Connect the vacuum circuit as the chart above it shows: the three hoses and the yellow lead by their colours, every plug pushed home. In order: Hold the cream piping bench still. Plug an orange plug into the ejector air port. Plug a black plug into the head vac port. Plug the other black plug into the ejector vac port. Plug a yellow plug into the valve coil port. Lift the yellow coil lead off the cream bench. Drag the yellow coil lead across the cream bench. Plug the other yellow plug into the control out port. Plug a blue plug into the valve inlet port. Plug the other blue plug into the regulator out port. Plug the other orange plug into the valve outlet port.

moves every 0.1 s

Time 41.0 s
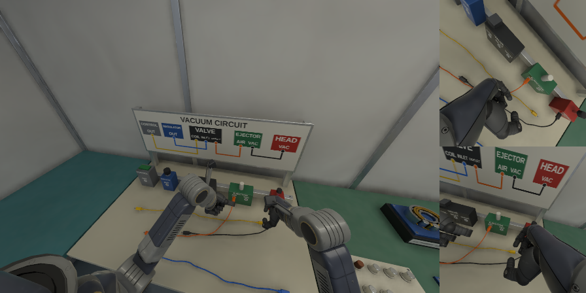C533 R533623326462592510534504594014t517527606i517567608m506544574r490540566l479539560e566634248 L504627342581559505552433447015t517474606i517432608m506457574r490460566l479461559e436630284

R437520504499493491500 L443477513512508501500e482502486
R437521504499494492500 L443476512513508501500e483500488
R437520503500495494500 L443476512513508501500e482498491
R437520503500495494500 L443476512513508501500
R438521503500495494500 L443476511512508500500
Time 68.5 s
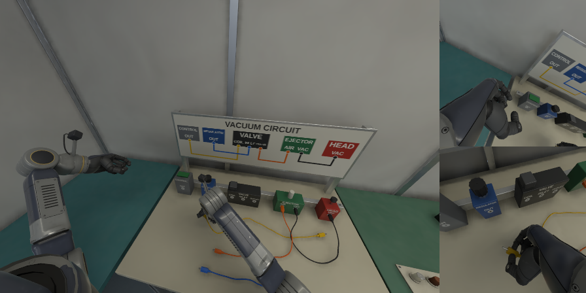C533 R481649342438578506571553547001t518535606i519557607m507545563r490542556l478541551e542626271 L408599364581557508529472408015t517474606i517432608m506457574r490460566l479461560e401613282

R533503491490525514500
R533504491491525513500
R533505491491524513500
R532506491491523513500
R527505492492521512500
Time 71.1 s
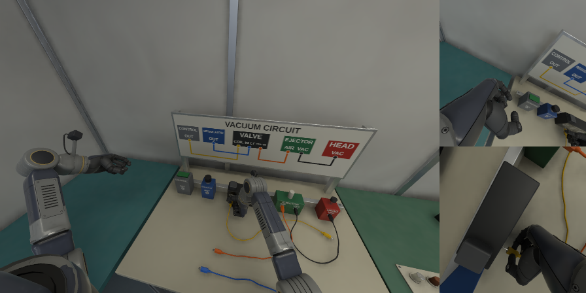C533 R510657362426558534558581487001t518535606i519557607m507545563r490542556l478541551e547625273 L408599364581557508529472408015t517474606i517432608m506457574r490460566l479461560e401613282

R501499503
R501499504
R502499504
R502499504
hold
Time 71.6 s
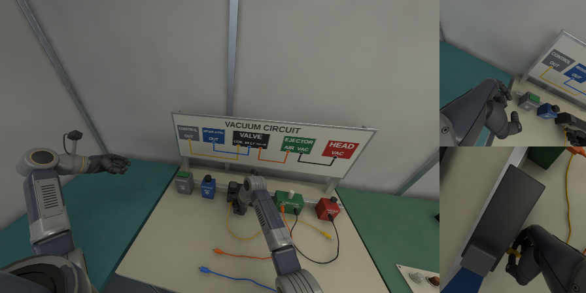C533 R510658364426558534558581487001t517535606i519557607m507545563r490542556l478541551e547624275 L408599364581557508529472408015t517474606i517432608m506457574r490460566l479461560e401613282

hold
hold
R501498503
R501497506
R501496508
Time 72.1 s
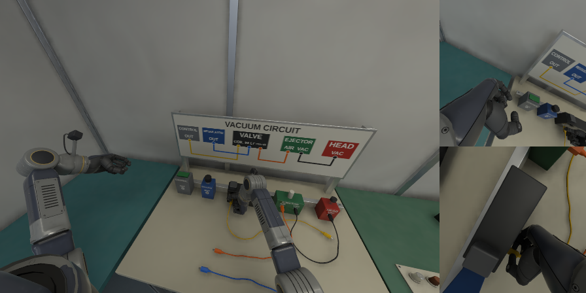C533 R510657365426558534558581487001t517535606i519558607m507545563r490542556l478541551e547623276 L408599364581557508529472408015t517474606i517432608m506457574r490460566l479461560e401613283

R501496508
R502496510
R502496511
hold
hold
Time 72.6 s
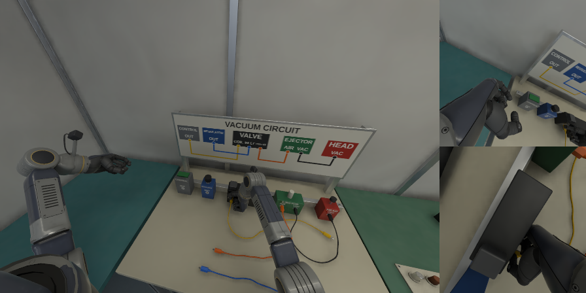C533 R511657368426558534558581487000t515536605i518558608m507545563r490542556l478541551e546622279 L408599364581557508529472408015t517474606i517432608m506457574r490460566l479461560e401613283

hold
R501496504
hold
R501497502
R501498500t506518490i504480486r499501499
R501499498
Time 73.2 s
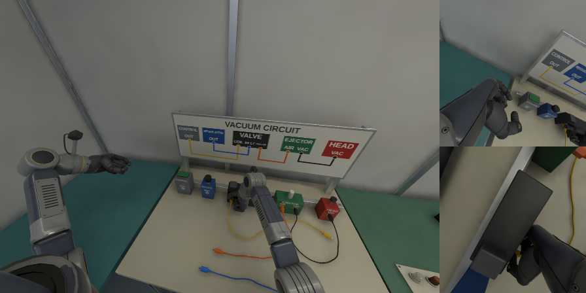C533 R511657367426558534558581487000t516536605i519558608m507545563r490543556l478541551e547622278 L408599364581557508529472408015t517474606i517432608m506457574r490460566l479461560e401613283

R500499496
hold
R501499497
hold
hold
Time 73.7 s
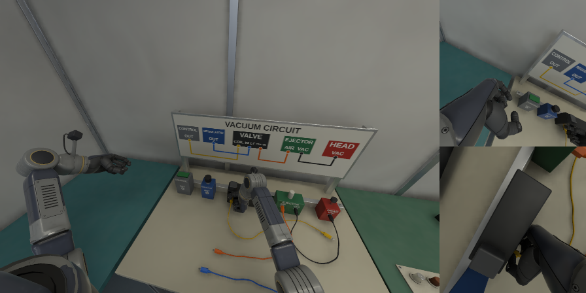C534 R510657366426558534558581488001t518535605i519557608m507545563r490543556l478541551e547623276 L408600364581557508529472408015t517474606i517432608m506457574r490460566l479461560e401613282

Rt503514492i503484490
Rt501505498i501494497
R502498497t500499500i500501500
R503498496t500498500i501502500
R505496493t500497500i500503499e506503497
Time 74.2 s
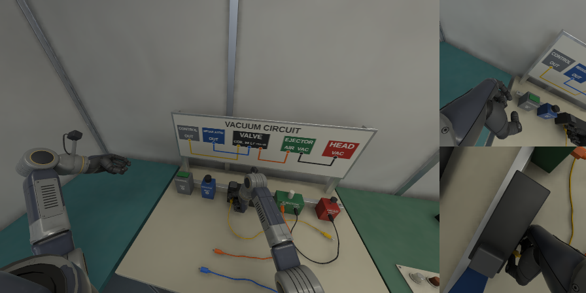C533 R511657366426558534558581488004t518533606i519560608m507545563r490543556l478541551e547623276 L408599363581557508529472408015t517474606i517432608m506457574r490460566l479461560e401613282

R508493490t500496500i500503499
R511490487t499493502i498508500m500499505r500498504l500500503
R510490484500500499500t499495500i498506500m500499506r500499504l500499503
R503492476499497491500m500500506r500498507l501498506
R494494468499494482500m500500506r500500504l501499503
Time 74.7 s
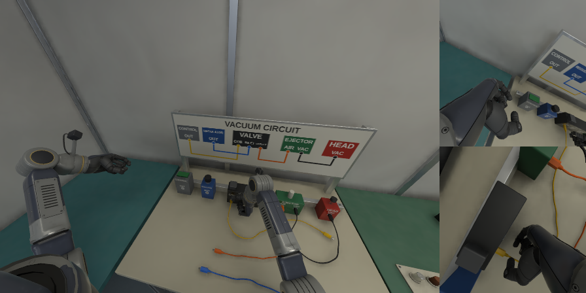C533 R515652358429562533562577488014t517526606i517567607m507544568r490541560l478540555e549626272 L408599364581557508529472408015t517474606i517432608m506457574r490460566l479461560e401613282

R488496462498493477500m500500505r500500503l500500503
R486499461498493475500m500500504r500500502l500500502
R486507467499493475500r500500502
R486515475499493478500r500500502
R489521483499493484500l501500501
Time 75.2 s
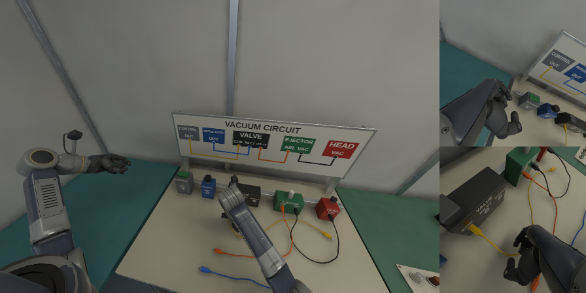C533 R509656340459588523590543497014t517526606i517567607m507544574r490541565l478540558e545628269 L408599364581557508529472408015t517474606i517432608m506457574r490460566l479461560e401613283

R493523490499494490500r500499501
R493521495499495496500
R490516498500496499500
R483508500500496500500
R477501502500495501500
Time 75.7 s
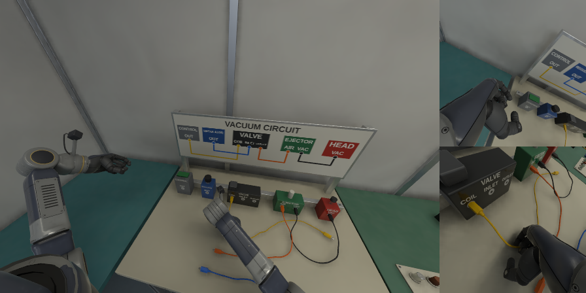C533 R502666338466592519594534505015t517526606i517567607m507544574r490540566l479540559e543628268 L408599364581557508529472408015t517474606i517432608m506457574r490460566l479461560e401613282

R475499503500495501500
R477499503501496500500
R486499501501497500500
hold
hold
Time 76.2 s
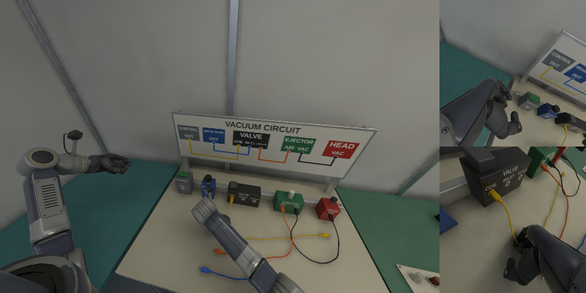C533 R493666339464592517593534511015t517526606i517567607m507544574r490540566l479540559e538625271 L408599364581557508529472408015t517474606i517432608m506457574r490460566l479461560e401613282

hold
hold
hold
R499499499
R497499500
R496500500500499500500
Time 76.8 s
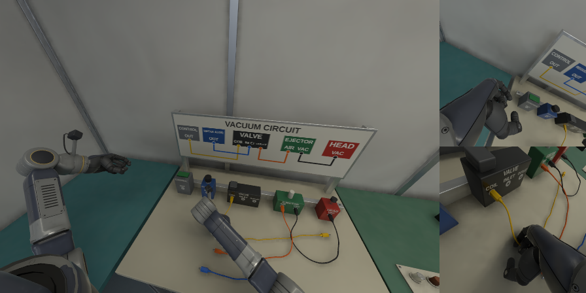C533 R492666339464592517593535511015t517526606i517567607m507544574r490540566l479540559e538625272 L408599364581557508529472408015t517474606i517432608m506457574r490460566l479461560e401613282

R495500500
R495499500500499500500
R496499500500499500500
R496500500m499500500
R495500501500499500500
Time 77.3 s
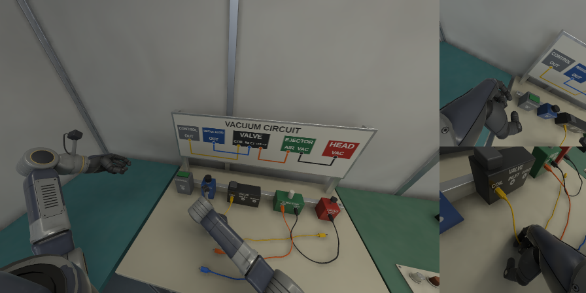C533 R489666340464592516593534513015t517526606i517567607m506544574r490540566l479540559e536624273 L408599364581557508529472408015t517474606i517432608m506457574r490460566l479461560e401613282

R495499501m499499501
R495499500500499500500
R495499499500498500500
R495499499
R495499500500499500500m501500500
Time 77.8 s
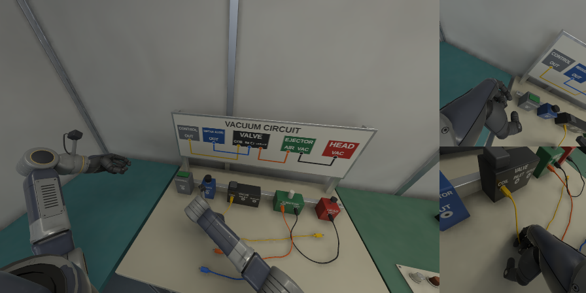C533 R486666340464592515593534515014t517526606i517568607m506543575r490540566l479540559e534622274 L408599364581557508529472408015t517474606i517432608m506457574r490460566l479461560e401613282

R495500500500499500500
R495500499500499500500m501501499
R495499499500499500500
R495499500500499500500
R495500500i500500501
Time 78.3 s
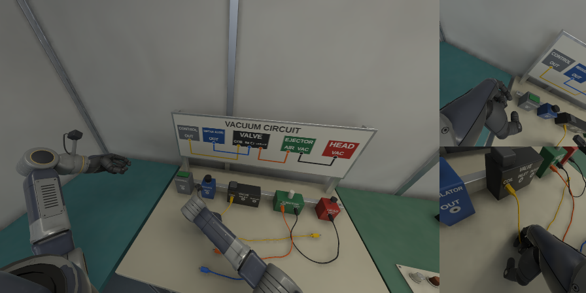C533 R483666341464592514593534517015t517526606i517568607m507544574r490540566l479540559e532621275 L408599364581557508529472408015t517474606i517432608m506457574r490460566l479461560e401613282

R495499500500499500500m499500500
R495499499
R495499499501499501500
R495500500501498501500i500499499
R495500500
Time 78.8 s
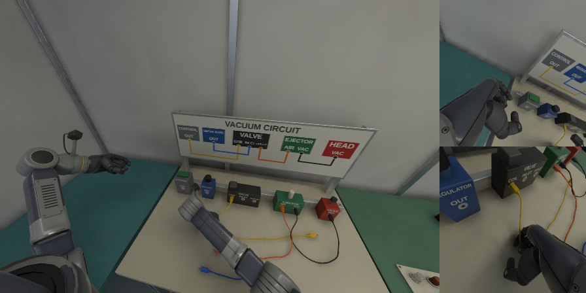C533 R480666342463592513592534519015t517526606i517568608m506544574r490540566l479540559e531620276 L408599364581557508529472408015t517474606i517432608m506457574r490460566l479461560e401613282

R494499499500499500500i500498499
R494499499500499500500
R494500499500499500500m501499500
R493500498500499500500e497494505
R493500498500499500500
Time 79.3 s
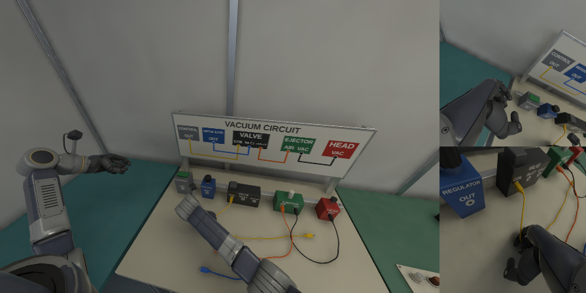C533 R477666342463592512592534521015t517526606i517569608m506543574r490540566l479540559e529618278 L408599364581557508529472408015t517474606i517432608m506457574r490460566l479461560e401613282

R494499499500499500500i500497499
R493500498500499500500
R493500498500499500500m500500501
R493500498500499501500i500497500
R502499498500500500500
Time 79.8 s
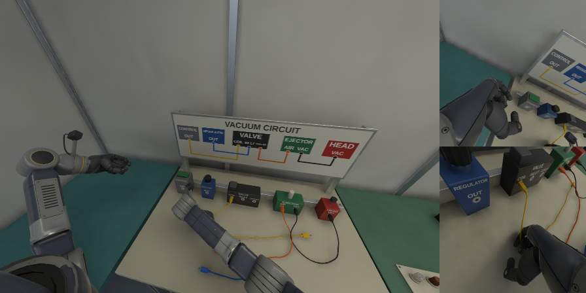C533 R474666342463592512591534523015t517526606i517569608m507543575r490540566l479540559e527616279 L408599364581557508529472409015t517474606i517432608m506457574r490460566l479461560e401613282

R503499498500500500500
R501500498
Ri500497499m499501500
Rm499501499
hold
R500500498
R499500498501498498500
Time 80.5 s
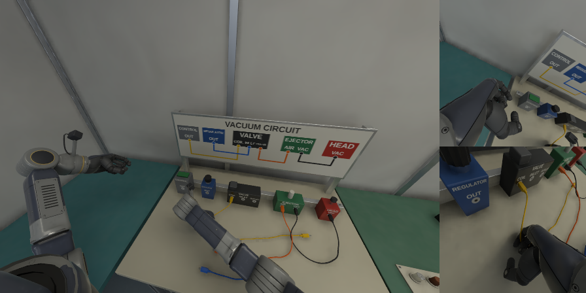C533 R476666342463592511591534523014t517526606i517567607m506544574r490540566l479540559e528617278 L408599364581557508529472408015t517474606i517432608m506457574r490460566l479461560e401613282

R496498497502496494500i500498500
R494496497503496491500m500500501
R493496497504496491500
R492498497503497494500
R491498498502498496500m501500500
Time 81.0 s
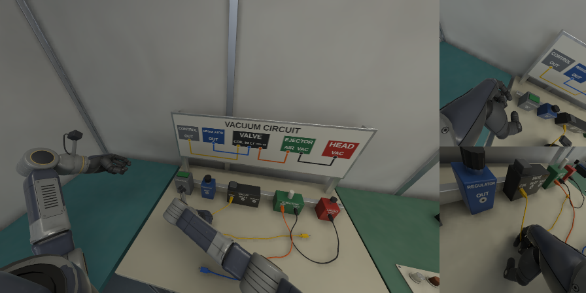C533 R474665342474596514593521530015t517526606i517569608m506544575r490540566l479540559e523614279 L408599364581557508529472409015t517474606i517432608m506457574r490460566l479461560e401613282

R502500498500501502500
R504501497499501503500
R502500497i500495499
hold
hold
Ri500497499
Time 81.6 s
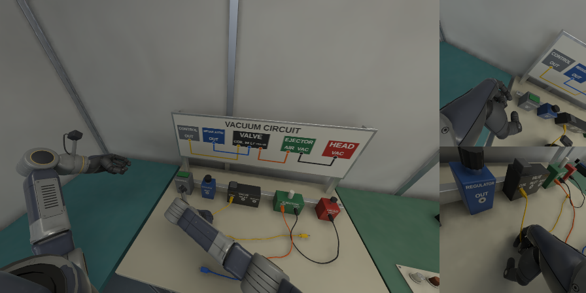C533 R475665342473595513593523529014t517526606i517567608m507544574r490540566l479540559e525614279 L408599364581557508529472408015t517474606i517432608m506457574r490460566l479461560e401613282

hold
hold
Rm499500500
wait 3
Ri500498500
R503497497501501499500
R511489496501502498500
R520482495501503496500
R525480495502504495500i500499500
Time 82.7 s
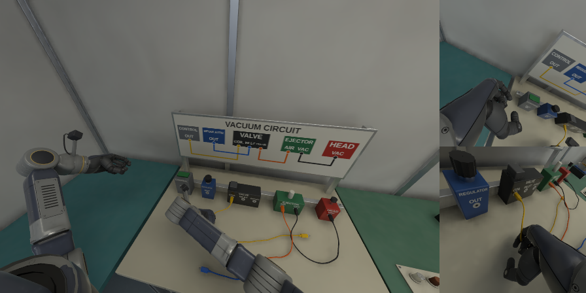C533 R479661341476596515594519527013t517526606i517566608m506543574r490540566l479540559e527616279 L408600364582557508529472408015t517474606i517432608m506457574r490460566l479461560e402613282

R526480495502504494500
R529479496501503494500i500501500m501500500
R527480496501502494500
R521485497501502495500i500501500
R517490497501501496500i500501500
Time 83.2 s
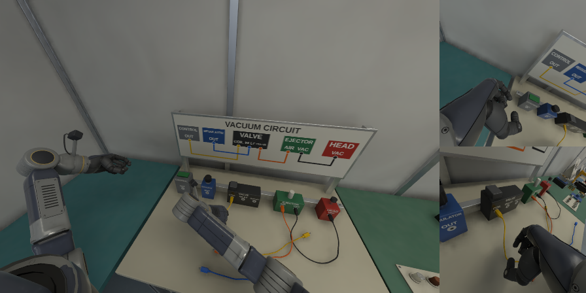C533 R493651340487597519597509522014t517526606i517566608m507544574r490540566l479540559e533619279 L408599364581557508529472408015t517474606i517432608m506457574r490460566l479461560e401613282

R513490497e503503497
R512489498501501498500i500501500e488509483
R518488497501501496500e480513474
R525486495501501494500e482512473
R522488496501501495500e488506482
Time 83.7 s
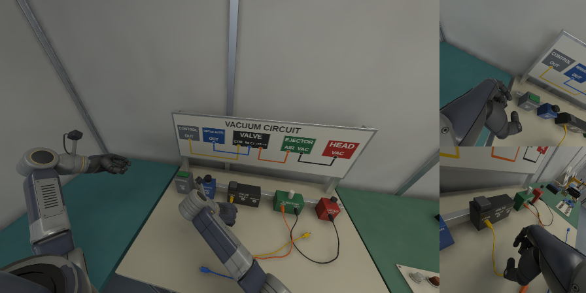C533 R503644339493598520598502521014t517526606i517568608m507544574r490540566l479540559e529624269 L408599364581557508529472408015t517474606i517432608m506457574r490460566l479461560e401613282

R511495497e495502492
hold
hold
hold
hold
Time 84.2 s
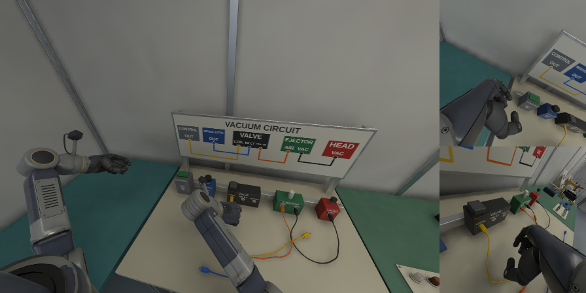C533 R506643338495598520598500521014t517526606i517568608m507544574r490540566l479540559e528624267 L408600364581557508529472408015t517474606i517432608m506457574r490460566l479461560e401613282

R504498498 L504500497500501501500i500501500
R522490495503498503500 L522505492502504505500t501495500i501505500
R542482492506495507500 L542511487504508509500
R555477490508492510500 L555515483505512512500i501505500
R561475488508491511500 L561517481505513513500i500505500
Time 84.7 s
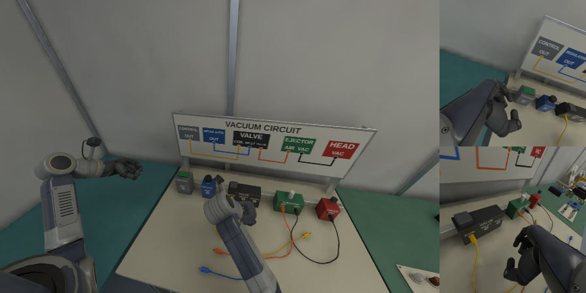C533 R521636336485595527596507528014t517526606i517568608m507544574r490540566l479540559e538631260 L423605359575567502521480404008t518470606i518437608m506457574r490460566l479461560e408620279

R562474488508492510500 L562518480505513513500t500499500i500505500e522518488
R561473489509492510500 L561519480505514514500t500498500i501505500e521516488
R560473489509492510500 L560519481505514514500t500497500i501505500e522515491
R561474489509492510500 L561518480505513513500t500496500i501505500e522513492
R562474489509491510500 L562518480505512512500t500496500i500505500e522512492
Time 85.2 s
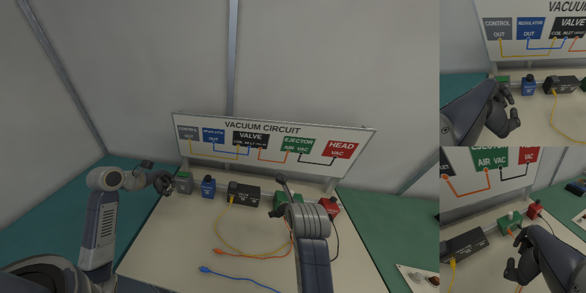C533 R553622330461584537587520545014t517526606i517568608m507544574r490540566l479540559e548635251 L456616348554584493500492400000t518466606i519445608m507457574r490460566l479461560e420629274

R562474488509491510500 L562519480505512512500t500497500i500504500e521510494
R562474489509492510500 L562519480504511511500t500497500e520508496
R559475490509492510500 L560518480504510510500t500497500e518506498
R551478491507492509500 L551516482503508508500t500496500e514504499
R543482492506493507500 L542514485502505505500t500496500e510502502
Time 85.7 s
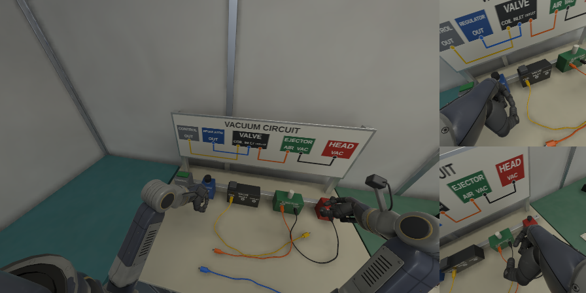C533 R585608325440569542574527562014t517526606i517568608m507544574r490540566l479540559e558630264 L487627338535593491481498402000t518461607i519448608m507457574r490460566l479461560e430633272

R538483493506494507500e536488512 L540513486502504504500t500495500e508501505
R537483493506495507500e545490497 L546516484502505505500t500498498i501504498m500500499r500500499l500499499e508499510
R537484492505495506500e545490491 L555518481502505505500i501504498m500500497r500500497l501500497e510497518
R525490494503497504500e528493493 L560519480502505505500t500499498l501500497e514495526
L560520480503505505500m500500497r500500497l501500497e519492532
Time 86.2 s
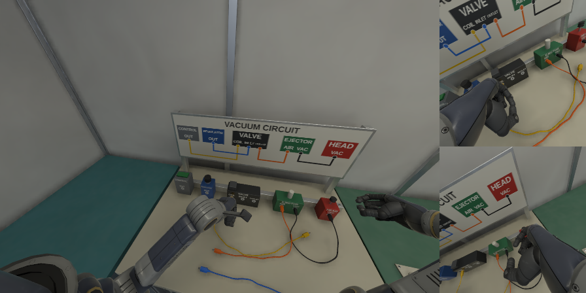C533 R603599322429558541564529571014t517526606i517568608m507544574r490540566l479540559e578624265 L514636329525597492473499404000t517460606i520449608m507457572r490460564l479461558e436632280

R499499500 L558520480503505505500m500500497r500499498e525489534
L558520480502505504500r500499498l500499499e532487533
L557523481502505504500l500499499e537486527
L554527482502505504500e539487519
L538532487501503503500i500502498e527494507
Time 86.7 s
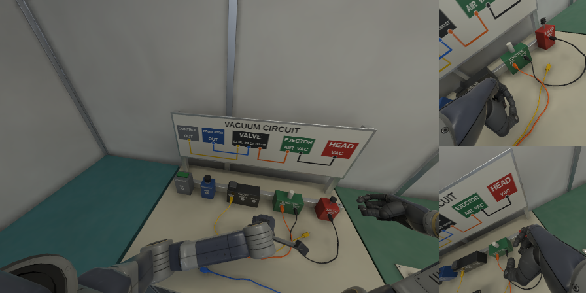C533 R603599322429557541565529571014t517526606i517568608m507544574r490540566l479540559e578624265 L546649318514599495463500407000t517460606i520449608m507457569r490459561l479460555e454625295

L520534492500502501500e511501498
L506523497
L499508500
hold
Lt500499499i500501499
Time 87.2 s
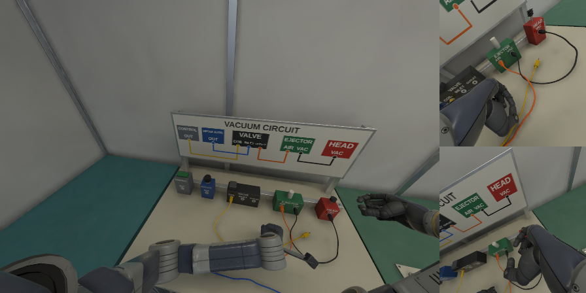C533 R603599322429558541565528571014t517526606i517568608m507544574r490540566l479540559e579624265 L551659316513599495462500408000t517460606i519449607m507457569r490459561l479460555e457625295

hold
hold
hold
hold
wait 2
R498499500 L498500500
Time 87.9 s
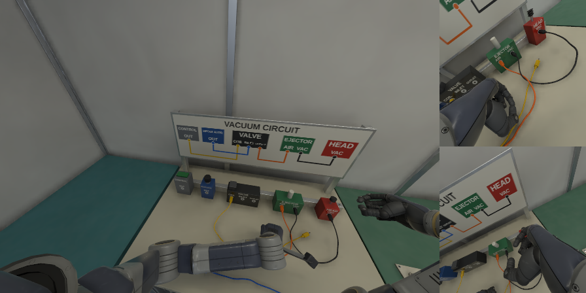C533 R603599322429557541565529571014t517526606i517568608m507544574r490540566l479540559e578624265 L551659316513599494462500408000t517461606i519449607m507457569r490459561l479460555e457625295

R497499500
L498499499
hold
hold
L508507500i501502499
L515514500501499500500
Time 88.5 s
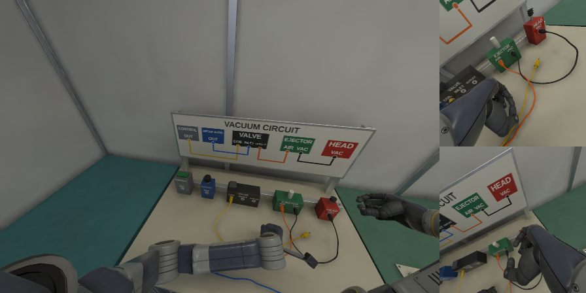C533 R603599322429557541565529571014t517526606i517568608m507544574r490540566l479540559e578624265 L553660316513599494462500408000t517461606i519449607m507457569r490459561l479460555e458625295

L513515500t500498499
L507514500500500500500i500502499
L502512500
L500510499
L499506499
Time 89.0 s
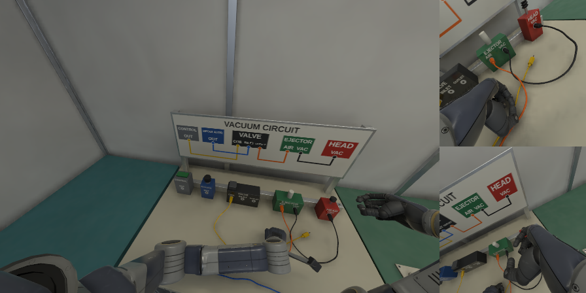C533 R603599322429557541565529571014t517526606i517568608m507544574r490540566l479540559e578624265 L557668317512599495462500407000t517461606i520449607m507457569r490459561l479460555e461625294

L498501500i500503499
L495501508500502500500t502490496i502509495
L492501517500504500500t503483490i503516489m500499499r500499499l500500499
L489501522500505500500t504478485i505518485m500500497r500499498l500499498
L489501523500506500500r500500497e488496507
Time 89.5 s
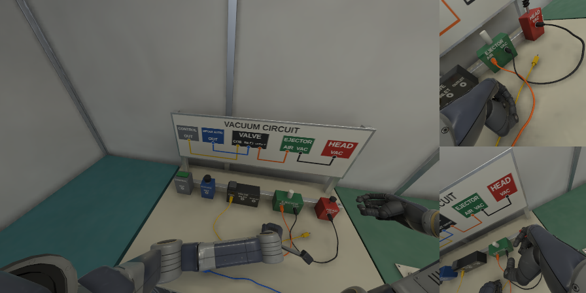C533 R603599322429557541565529571014t517526606i517568608m507544574r490540566l479540559e578624265 L554668323513599494457500410000t517460606i520450607m507456567r490459560l479459554e457625295

L488501522500506500500m500500497r499499497l500499498e488496507
L486501520500505500500i505519485l500499498e487498505
L483501518500505500500m500499498r500499498
L481501516501505500500r500499498l500500499
L478501512500505500500m500499498
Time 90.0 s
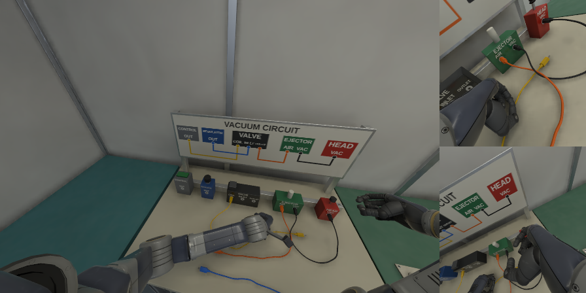C533 R603599322429557541565529571014t517526606i517568608m507544574r490540566l479540559e578624265 L547668333512599494448501414000t517460606i519451607m507456564r490458556l478458552e450624297

L477501509500504500500
L476501507500504500500
L475501505500504500500
L475501504500503501500
L475501502500502501500e483503491
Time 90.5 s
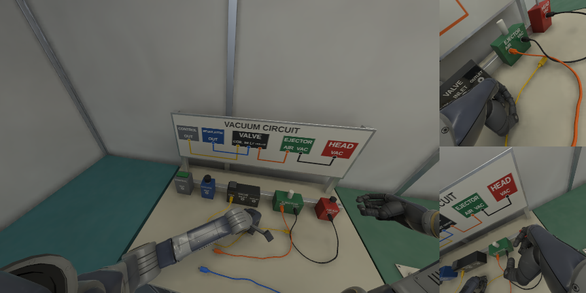C533 R603599322429557541565529571014t517526606i517568608m507544574r490540566l479540559e578624265 L535668337511599493442501418000t517460606i519450607m507455562r490457556l478458551e440627292

L475501501e482503489
L474501499
L474501497
L475501495
L476501494499499500500
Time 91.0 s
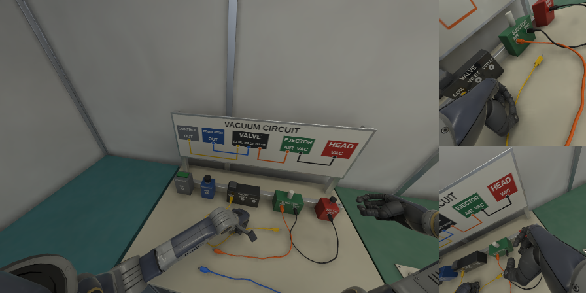C533 R603599322429557541565529571014t517526606i517568608m507544574r490540566l479540559e578624265 L523669337511599493442501419000t517460606i519450607m507455562r490457556l478458551e432630283

L476501493
L476501492500499501500e492506475
L477499493500498501500e494505477
L487489495500495500500e500503488
L498478497500493500500i505519484
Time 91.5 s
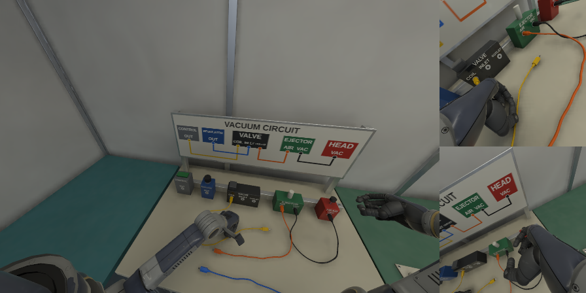C533 R603599322429557541565529571014t517526606i517568608m507544574r490540566l479540559e578624265 L512667334512599493446501416000t517460606i519450607m507455562r490457556l478458551e429633271

L502473498500492501500
L502475499500493500500
L502485499500496500500
Lt503482489i503514489m500500501r500500501
L499499499
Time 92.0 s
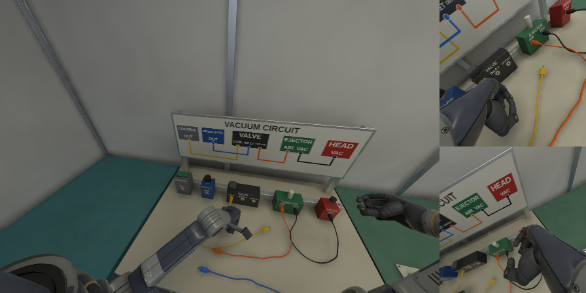C533 R603599322429557541565529571014t517526606i517568608m507544574r490540566l479540559e578624265 L513657333512599494454500411000t517460606i519450607m507455562r490457556l478458551e431633275

Lt503483490i503513490m499500500r500499500
Lt502488492i502510492m500499497r500499498l500499498
Lt501492494i501506495
Lt501496496i501503497r500499498
Lt500500499i500499500m500499499r499499498l500499499
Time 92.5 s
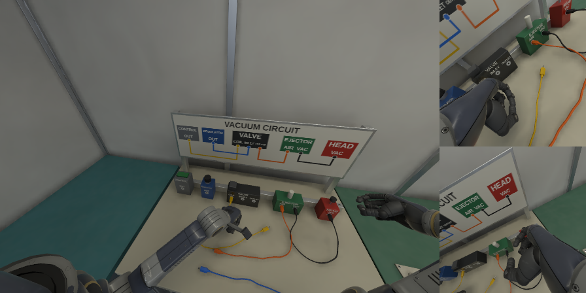C533 R603599322429557541565529571014t517526606i517568608m507544574r490540566l479540559e578624265 L513657333512599494454500411000t517459606i521450607m507454560r490456554l478457549e431633275

Lt500501499i499499500m500501502r500500501l501501501
Lm500502505r500502503l501502503e490494513
Lm500502506r500502505l501502504e481486525
Lt501496498i501504498m500501505l501501504e479482530
Lt502487492i502511492e480479531
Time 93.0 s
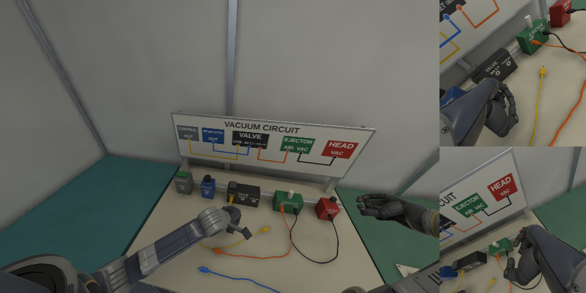C533 R603599322429557541565529571014t517526606i517568608m507544574r490540566l479540559e578624265 L513657333512599494454500411000t517460605i521449607m507456567r490458559l479459554e425628283

Lt503485490i503513490m500499499r500499499l500500499e482477531
Lt502490494i501509494m500500497r500499497e485474531
Lt502495497i502504497m500500497l500499498e487472531
Lt501501501i501499501m500500497r500499498l500499498e490470531
Li500498501e493469530
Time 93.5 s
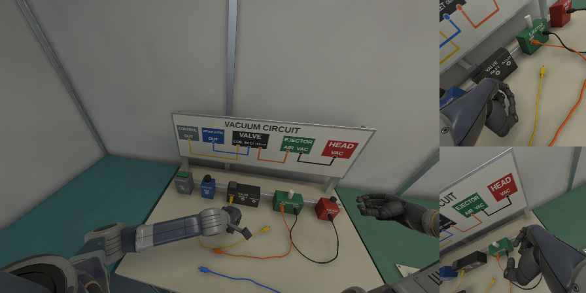C533 R603599322429557541565529571014t517526606i517568608m507544574r490540566l479540559e578624265 L513657333512599494454500411000t517460605i521448607m507456563r490457556l478458551e417613300

Lt500501500m500500501r500501501l501500501e496467528
Lm500500503r500501503l501501502e498470524
Lt501493495i501507495m500500504r500501503l501501503
Lt503485490i503514489
Lt504483488i503516487m500500499r500500499l500500499
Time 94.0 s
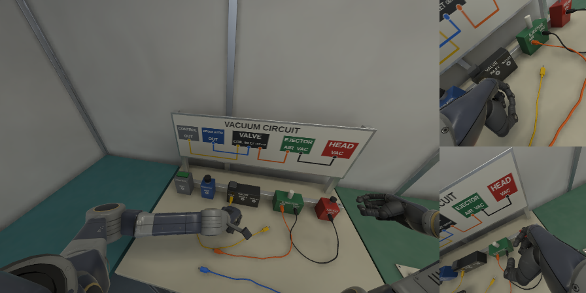C533 R603599322429557541565529571014t517526606i517568608m507544574r490540566l479540559e578624265 L513657333512599494454500411000t516459604i521449606m507456567r490458559l479459554e416602310

Lt503487492i502511492m500500497r500499497
Lt503492495i503507495l500499498
L504500500500496500500t502495496i502505496r500500499l500500499
L516499500500486500500t502503499i501496499m500500502r500502502l500500502e527513505
L528499499500477500500t501513502i499485502m500500506r500503505l501502504e547519507
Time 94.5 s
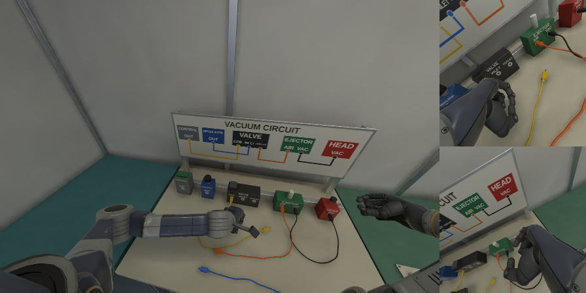C533 R603599322429558541565528571014t517526606i517568608m507544574r490540566l479540559e579624265 L518657333513599495467500406000t517460603i522447605m507456565r490459558l478459553e421605310

L535499499500472500500t500518503i496479503r500501505l501501505e561519506
L538499499500470500500t500515504i497485502m499500506r500500504l500501503e568513505
L538499499500469500500t500507501i498494501m499500505r500500502e571506502
L536498499501471500500t500501500i499500500m500501504r500500502l500500502e568500499
L531498498501475500500r500500502e558495496
